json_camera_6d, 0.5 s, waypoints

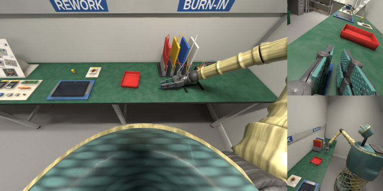R 154 -84 754, -94 25 21, -8 -81 58, 19. Base. Camera 608, 0 -58 -81
{"arm": {"position": [0.154, -0.084, 0.754], "rotation": [-0.316, -0.532, -0.785, -0.084, -0.809, 0.582], "gripper": 0.019}, "base": [0.000, 0.000, 0.000]}

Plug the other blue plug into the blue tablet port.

{"arm": {"position": [0.154, -0.073, 0.767], "rotation": [-0.293, -0.538, -0.791, -0.084, -0.809, 0.581], "gripper": 0.019}, "base": [0.000, 0.000, 0.000]}
